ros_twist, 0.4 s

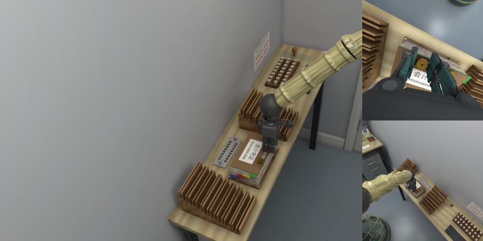R 732 -182 105, 2 0 -100, -13 99 0, 32. Base. Camera 367 791 1317, 46 -55 -70, -85 -49 -17

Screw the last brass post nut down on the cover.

twist: {linear: {x: 0.012, y: -0.008, z: 0.000}, angular: {x: 0.00, y: 0.02, z: 1.97}}
gripper: {position: 0.032}
cmd_vel: {linear: {x: 0.000, y: 0.000}, angular: {z: 0.000}}
